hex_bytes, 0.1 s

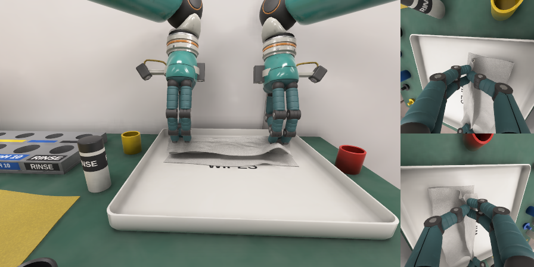R 147 130 339, -1 94 -33, -4 -33 -94, 0, tips 0 -4 142, 12 7 145, -12 5 145. L -36 126 335, -2 94 -33, 4 33 94, 0, tips 0 8 142, 12 -1 145, -12 -1 144. Base. Head 0 20. Camera 1000, 0 34 94, 100 0 0

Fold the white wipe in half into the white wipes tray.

7FF7FB7B18577FA7F9FFF80080080080080080080080080080480C7987A980E7FEFFF800800800800800800800800800800800800800800
